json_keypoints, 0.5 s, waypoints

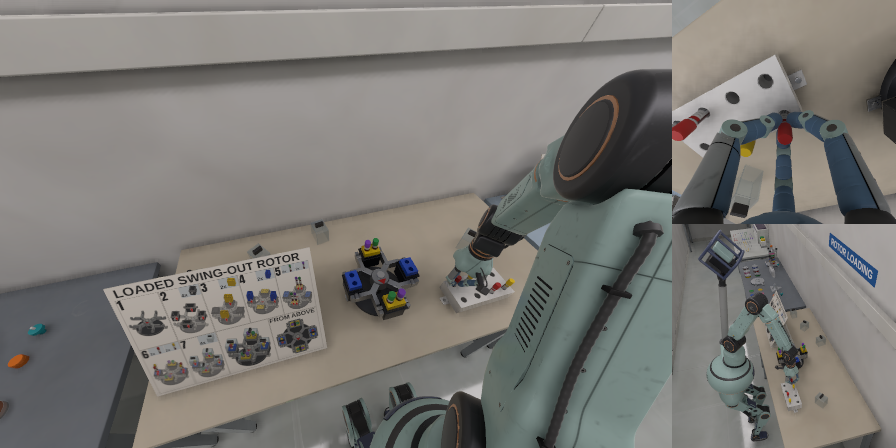R 282 -260 69, 1 -1 -100, 83 56 0, 8, tips 0 -11 146, 11 6 147, -11 6 146. Base. Camera 51 188 683, 66 -18 -73, -27 -96 0
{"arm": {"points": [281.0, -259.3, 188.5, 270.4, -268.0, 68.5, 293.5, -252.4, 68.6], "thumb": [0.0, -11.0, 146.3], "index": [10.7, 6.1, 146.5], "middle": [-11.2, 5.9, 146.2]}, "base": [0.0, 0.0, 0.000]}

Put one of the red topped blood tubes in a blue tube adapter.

{"arm": {"points": [290.3, -243.4, 253.5, 283.2, -249.4, 133.5, 299.9, -238.3, 133.6], "thumb": [0.0, -6.0, 144.0], "index": [3.1, 2.0, 142.3], "middle": [-3.7, 2.0, 142.1]}, "base": [0.0, 0.1, 0.000]}
